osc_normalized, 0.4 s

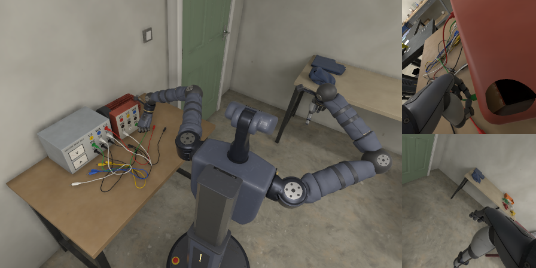R 506 -186 397, 0 0 -100, 100 0 0, 96, tips 15 -12 123, 21 106 124, 4 106 125, -13 107 122, -28 104 102. L 286 671 37, 18 5 -98, 98 7 19, 0, tips 15 -37 107, 19 -52 108, 7 -45 63, -10 -43 56, -22 -42 51. Base. Camera -583 -149 1107, 66 32 -68, 49 -87 7

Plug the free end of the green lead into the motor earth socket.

[0.000, 0.000, 0.000, 0.000, 0.000, 0.000, -1.00, 0.000, 0.000, 0.000, 0.000, 0.000, 0.000, 0.000, 0.000, 0.000, 0.000, 0.000, 0.000, 0.000, 0.000, 0.000, 0.017, 0.107, 0.000, 0.000, 0.000, 0.000, 1.00, 0.000, 0.000, 0.000, 0.000, 0.000, 0.000, 0.000, 0.000, 0.000, 0.000, 0.000, 0.000, 0.000, 0.000, 0.000, 0.000, 0.000, 0.000]
